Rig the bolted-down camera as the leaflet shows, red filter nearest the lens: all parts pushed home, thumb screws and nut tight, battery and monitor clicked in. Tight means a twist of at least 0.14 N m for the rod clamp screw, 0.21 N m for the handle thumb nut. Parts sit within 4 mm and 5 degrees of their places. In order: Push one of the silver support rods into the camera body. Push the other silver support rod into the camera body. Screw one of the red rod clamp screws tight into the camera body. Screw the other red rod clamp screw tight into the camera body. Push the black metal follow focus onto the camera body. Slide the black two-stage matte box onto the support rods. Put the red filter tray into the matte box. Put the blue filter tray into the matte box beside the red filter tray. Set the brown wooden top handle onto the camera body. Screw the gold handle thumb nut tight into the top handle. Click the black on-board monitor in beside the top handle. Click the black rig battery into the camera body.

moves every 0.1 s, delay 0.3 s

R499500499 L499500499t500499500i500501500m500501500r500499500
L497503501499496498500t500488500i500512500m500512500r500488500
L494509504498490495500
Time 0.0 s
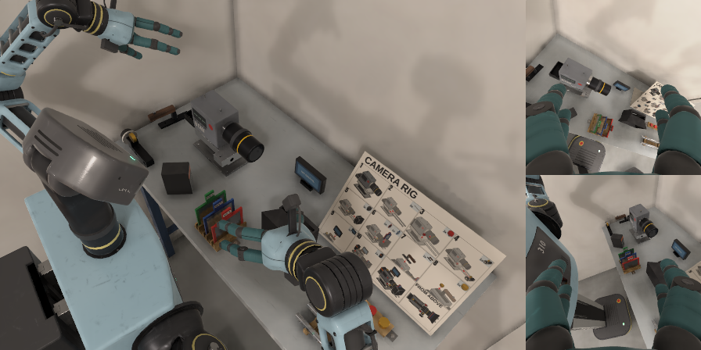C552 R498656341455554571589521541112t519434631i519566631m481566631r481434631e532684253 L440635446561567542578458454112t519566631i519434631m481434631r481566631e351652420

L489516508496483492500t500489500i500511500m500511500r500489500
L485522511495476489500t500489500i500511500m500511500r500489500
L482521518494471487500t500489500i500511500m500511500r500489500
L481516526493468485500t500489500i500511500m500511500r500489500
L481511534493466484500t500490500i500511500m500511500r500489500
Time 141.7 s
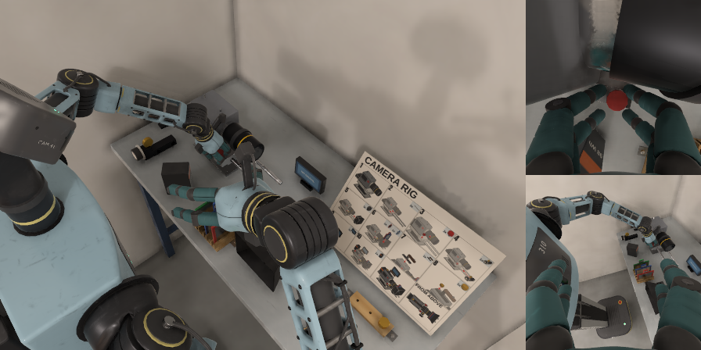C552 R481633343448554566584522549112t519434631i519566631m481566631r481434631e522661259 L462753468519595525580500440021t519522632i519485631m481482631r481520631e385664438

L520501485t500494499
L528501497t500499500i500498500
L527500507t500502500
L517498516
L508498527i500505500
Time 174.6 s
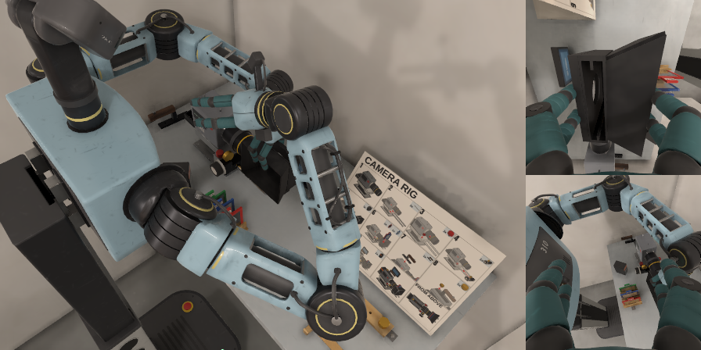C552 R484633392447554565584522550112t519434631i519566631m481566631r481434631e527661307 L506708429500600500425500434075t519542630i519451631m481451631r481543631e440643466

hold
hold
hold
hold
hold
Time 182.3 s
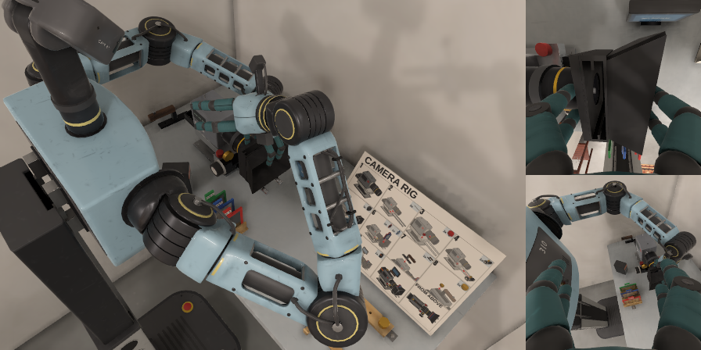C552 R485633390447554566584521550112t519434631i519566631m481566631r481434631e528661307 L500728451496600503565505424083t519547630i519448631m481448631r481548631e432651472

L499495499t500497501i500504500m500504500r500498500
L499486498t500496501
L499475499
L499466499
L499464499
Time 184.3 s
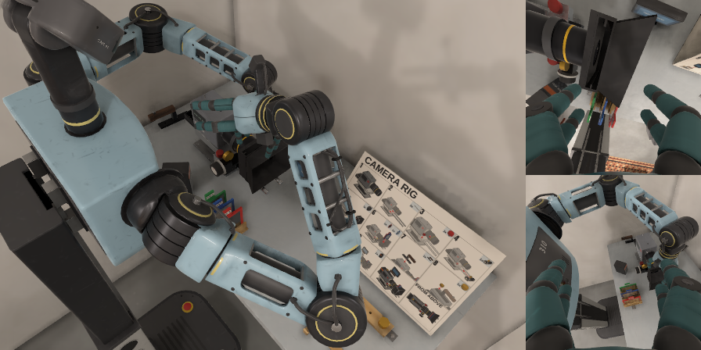C552 R485633390447554566584521550112t519434631i519566631m481566631r481434631e527661307 L495711440498600496587500451072t519543631i519454632m481454632r481544631e429644476

L479500463492464499500t500496500i500504500m500504500r500495500e492504505
L479500463492464500500t500499500r500499500
L479501463492464500500t500493499i500507499m500507499r500491499
L479508463492464500500t500499500i500501500m500501500r500499500
L479518463492464500500t500494498i500510498m500510498r500491498
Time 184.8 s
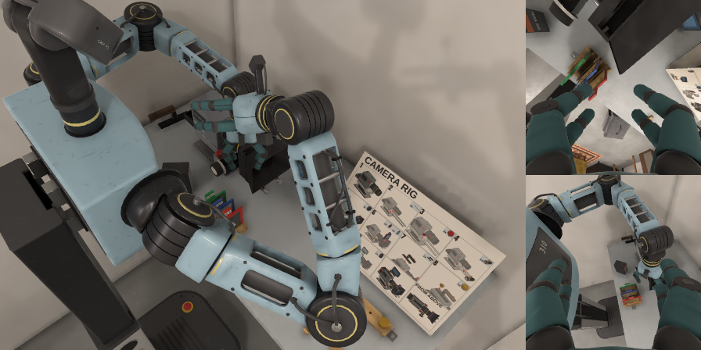C552 R484633390447554566584521550112t519434631i519566631m481566631r481434631e528661307 L487712425504599486600496501049t519532631i519467632m481467632r481532631e425644478

L480531464492465499500t500502500i500500499m500500499r500502500
L481541466493468499500t500502500i500499500m500499500
L485546475494476499500
L489543484496485500500
L494530493
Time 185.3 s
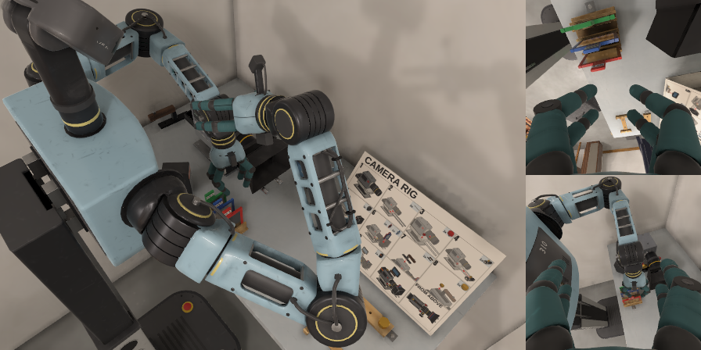C552 R484633390447554566584521550112t519434631i519566631m481566631r481434631e528661307 L480717411513597480588498547038t519527630i519473631m481473631r481526630e424649478

hold
L498505500
hold
hold
hold
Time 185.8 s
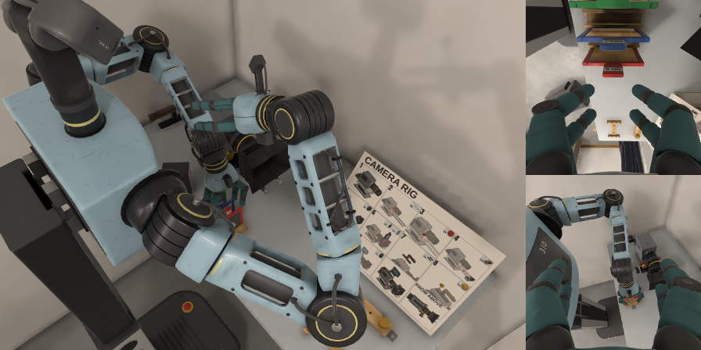C552 R485633390447554566584521550112t519434631i519566631m481566631r481434631e528661307 L477732404518596479576501565045t519530631i519469631m481469631r481530631e424659476

L498508500
L498517499501499499500
L498523499
L498522499e501509496
L498518500e501506497
L498514500
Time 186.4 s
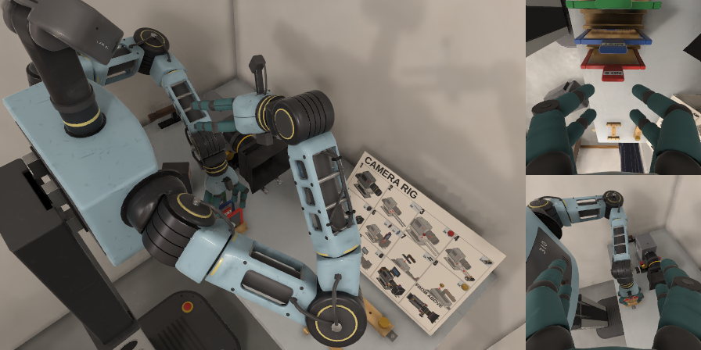C552 R485633390447554566584521550112t519434631i519566631m481566631r481434631e528661307 L477734404518596479576500565045t519530631i519469631m481469631r481530631e424661476

L498509500
hold
hold
hold
hold
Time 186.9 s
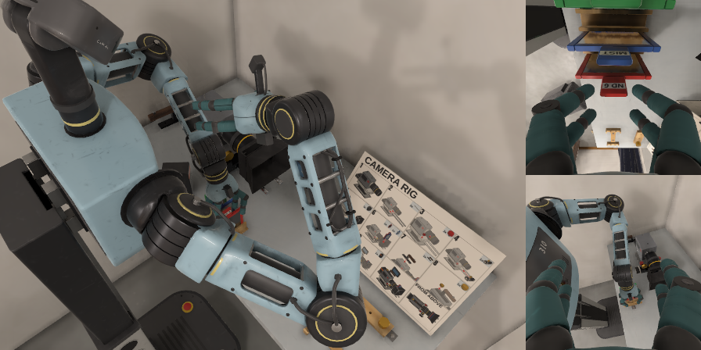C552 R485633390447554566584521550112t519434631i519566631m481566631r481434631e528661307 L477742404519596480575499566045t519530631i519469631m481469631r481530631e425664474

Lt500488500i500512500m500512500r500488500
hold
Lt500494500i500506500m500506500r500495500
Lt500494498i500512497m500511497r500489497
Lt500484493i500528488m500525489r500475489
Lt500474487i500541476m500538477r500462478
L499499500t500473486i500540475
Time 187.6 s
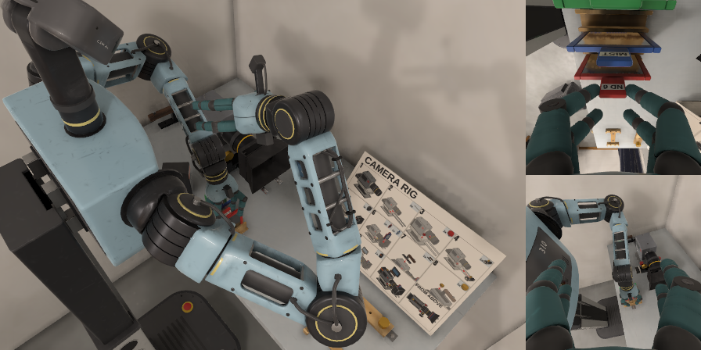C552 R485633390447554566584521550112t519434631i519566631m481566631r481434631e528661307 L476742404519596480575499566029t519522631i519476632m481479631r481521631e425664474

Lt500473487i500541476m500522486r500478486
Lt500475489i500539478m500520488r500481488
Lt500476490i500538479m500519489r500482489
Lt500477490i500537480m500518489r500483490
Lt500478491i500536481m500517490r500484491
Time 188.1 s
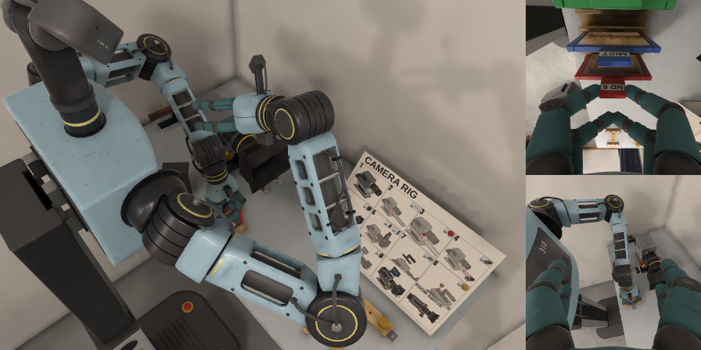C552 R485633390447554566584521550112t519434631i519566631m481566631r481434631e528661307 L477742404519596480575499566025t519520630i519478631m481495625r481505625e425664474

L498498500t500479492i500534483m500515492r500485492
L498488500i500533484m500514492r500486492
L499475500t500480493m500514493r500486493
L500458502i500532485m500513493r500487493
L500443504t500481493i500531486r500488494
L502429509i500530487m500512494r500489494e495463512
L504420513t500482493i500529487m500511494e493458512
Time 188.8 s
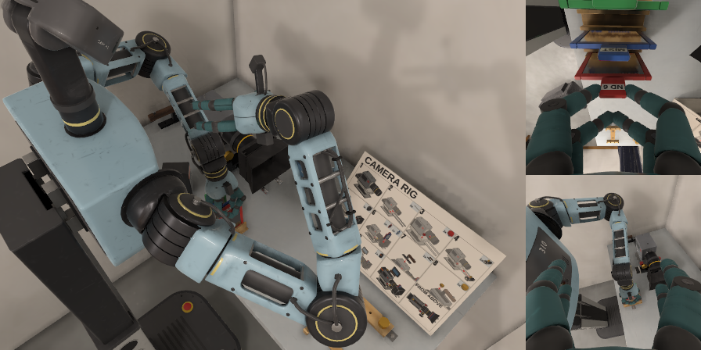C552 R485633390447554566584521550112t519434631i519566631m481566631r481434631e528661307 L477739404519596480575499566025t519520630i519478631m481494626r481505626e424663475

L506415516t500483494i500528488m500510495r500490495e491456511
Re500499499 L506413518r500491495e490457509
L508414522i500527488m500509495e488460507
L511420529i500527489r500492496e486465506
L518440545
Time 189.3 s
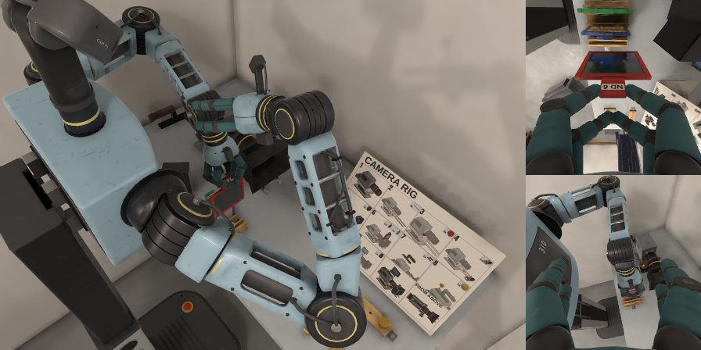C552 R485632390447554566584521550112t519434631i519566631m481566631r481434631e527661307 L479707409519596480575499566026t519520630i519478631m481494626r481505626e422648479

L526463562
L531483575
L533494580t500484495i500526489m500508496
L530504576500500500500
L526512565
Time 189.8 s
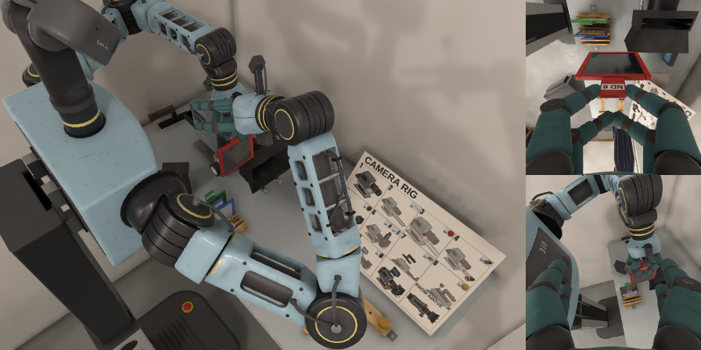C552 R484632390447554566584521550112t519434631i519566631m481566631r481434631e528661307 L486681426519596480575499566026t519520630i519478631m481494626r481506626e415636483

L517522544r500493497
L508527523t499485495i500525490m500507497r500494497
L502521508t499486495i500524490m500506497
Li501523491m500505497r500495497
Lt500487496m500505498r500495498
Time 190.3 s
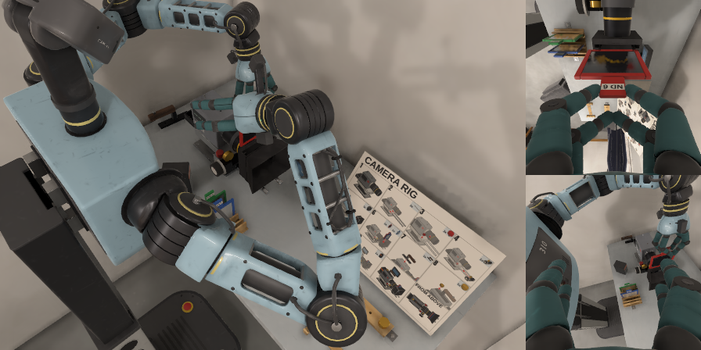C552 R485633390447554566584521550112t519434631i519566631m481566631r481434631e528661306 L498685452518596478576501565026t519520631i519478631m481494626r481506626e414639484

L499501500r500496498
hold
hold
hold
Li500522492m500504498
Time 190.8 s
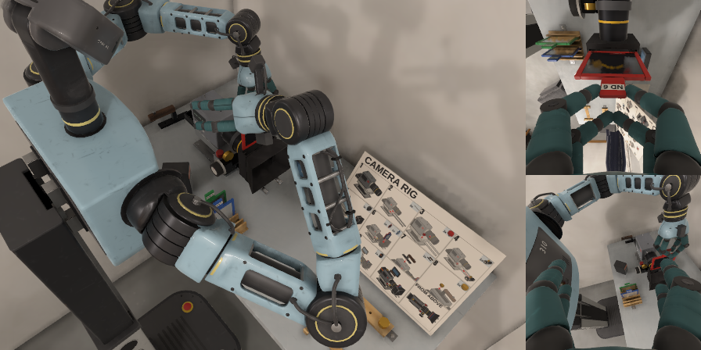C552 R484633390447554566584521550112t519434631i519566631m481566631r481434631e527661306 L498689454519596479575500566026t518521631i519478631m481494627r481506626e413641484

L499501500499500501500i500521492r500496498
L501503502498500503500
L502504502497500504500
L502505502
L500506501
L500504501
L500503502
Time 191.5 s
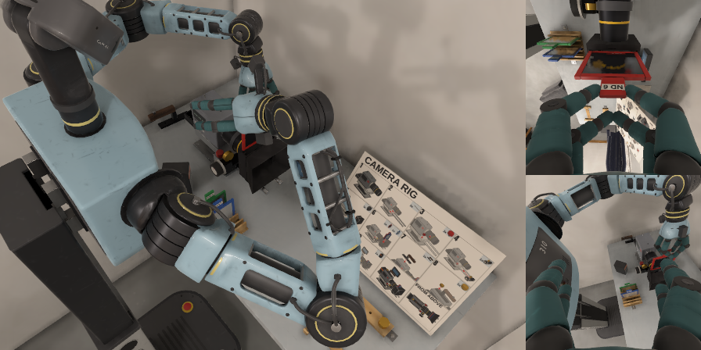C552 R484633390447554566584521550112t519434631i519566631m481566631r481434631e527661306 L499690454516596477575503566026t518520631i519478631m481494627r481506626e415642483

L499502501501500499500
L499499500500500500500
L499500500500500500500
hold
hold
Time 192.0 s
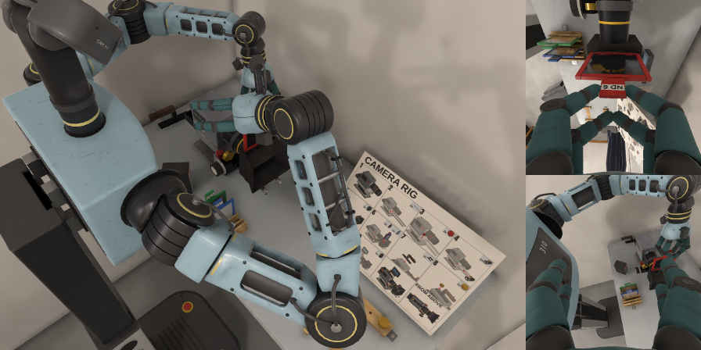C552 R484632390447554566584521550112t519434631i519566631m481566631r481434631e527661306 L499692455515596477575504566026t518520631i519478631m481494627r481506626e416643483

hold
hold
L499500500
L500497500
L500493500
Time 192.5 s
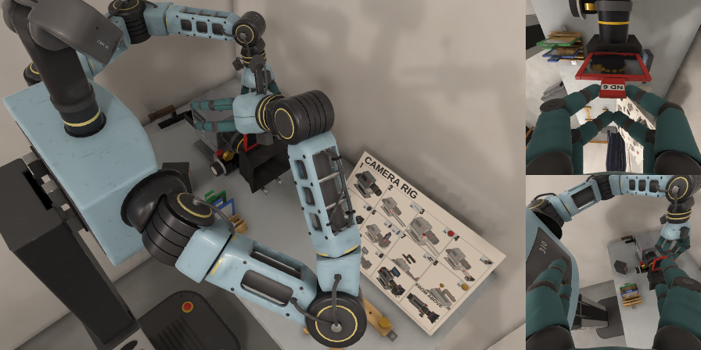C552 R484633390447554566584521550112t519434631i519566631m481566631r481434631e528661306 L499692455515596477575504566026t518520631i519478631m481494627r481506626e416643483

L499493500
hold
hold
hold
hold
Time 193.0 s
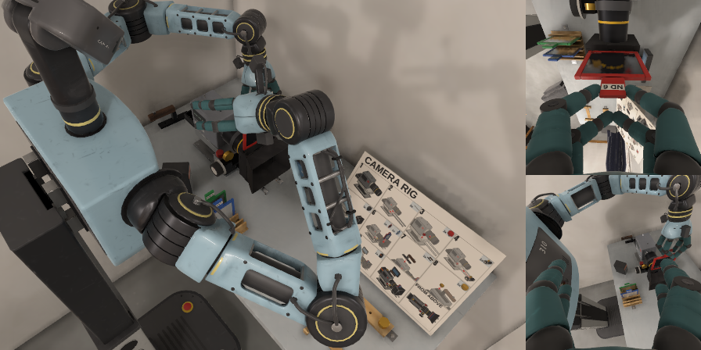C552 R485633390447554566584521550112t519434631i519566631m481566631r481434631e528661306 L500691455515596477575504566026t518520631i519478631m481494627r481506626e416642483

hold
L498499499501500499500
L496500497502499498500
L494500495504499497500
L493500494504500496500
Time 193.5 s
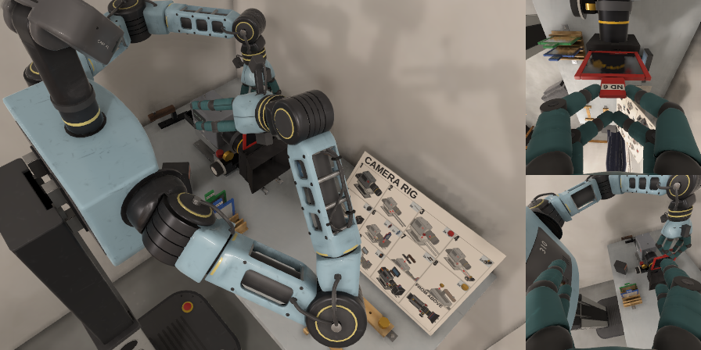C552 R484633390447554566584521550112t519434631i519566631m481566631r481434631e528661306 L500690455515596477575504566026t518520631i519478631m481494627r481506626e416642483

L493500494504500495500
L494501494504500496500
L495503497
L497505498
L497504498
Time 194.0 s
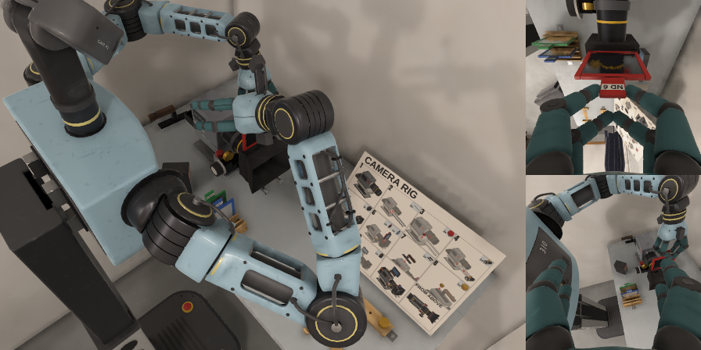C552 R484633390447554566584521550112t519434631i519566631m481566631r481434631e527661306 L498690453520596481575498566026t518520631i519478631m481494627r481506626e413642484

L496502497
L497502499499500501500
L499502501498500502500
L501504502497500502500
L503504503498500502500
